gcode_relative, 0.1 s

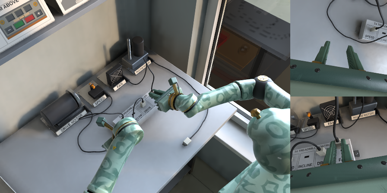R 661 -20 84, 88 14 -46, 16 -99 0, 13. L 533 256 143, 42 7 -90, 16 -99 0, 42. Base. Camera 25 479 1162, 48 -34 -81, -60 -80 -1

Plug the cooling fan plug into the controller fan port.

T1 G91 G1 X0.0 Y0.0 Z0.0 A0.0 B0.0 C0.0 S0.0
